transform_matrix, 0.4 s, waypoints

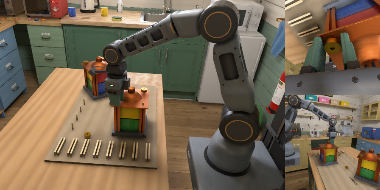R 465 -142 175, 0 0 -100, -19 -98 0, 28. Base. Camera 363 598 649, 1 -86 -52, -100 -4 5
matrix: 0.981 -0.193 -0.001 0.465 -0.193 -0.981 0.000 -0.142 -0.001 0.001 -1.000 0.175; gripper: 0.028
base: 0.000 0.000 0.000

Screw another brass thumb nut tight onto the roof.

matrix: 0.981 -0.193 -0.001 0.472 -0.193 -0.981 0.000 -0.169 -0.001 0.001 -1.000 0.206; gripper: 0.038
